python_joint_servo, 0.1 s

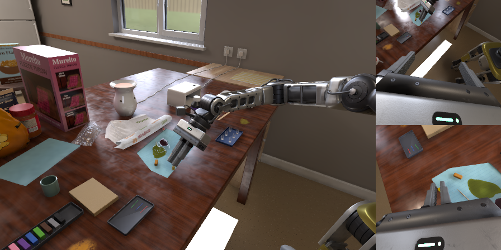R joints 10 71 -15 104 -101 48 -12, 494 -368 35, 61 31 -73, 45 -89 0, 10. L joints 65 39 -36 101 -67 91 -47, 418 88 250, -12 -78 -62, -96 25 -12, 110. Torso joints 436. Camera 601 158 447, -23 -85 -47, -97 23 6
right.servo_j([0.178, 1.241, -0.267, 1.809, -1.764, 0.831, -0.214])
right.gripper.move(0.010)
left.servo_j([1.134, 0.687, -0.629, 1.758, -1.178, 1.585, -0.823])
left.gripper.move(0.110)
torso.move(0.436)

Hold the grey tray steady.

pass
